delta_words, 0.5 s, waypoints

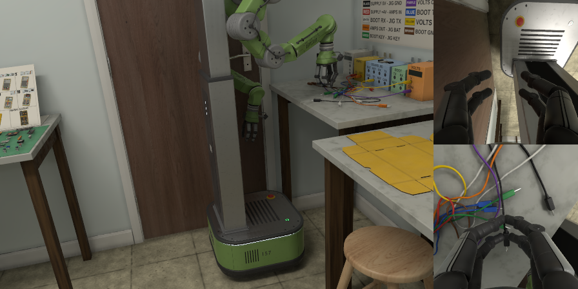R 456 400 1714, 0 100 0, -85 0 -53, 0, tips 19 -6 146, 18 3 146, -18 11 146, -18 -10 146. L 95 705 1959, -24 97 -5, 19 0 -98, 50, tips 18 33 146, 18 -33 146, -18 -33 146, -18 33 146. Base. Camera 1305, -4 35 94, 99 10 0

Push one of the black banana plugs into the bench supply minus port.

R right 48 up 4 away 122 cw 45t500529481i500460468m500461473r500540472 L right 1 tipaway 0 open 1t500500500i500500501m500500501r500500501 B500500500
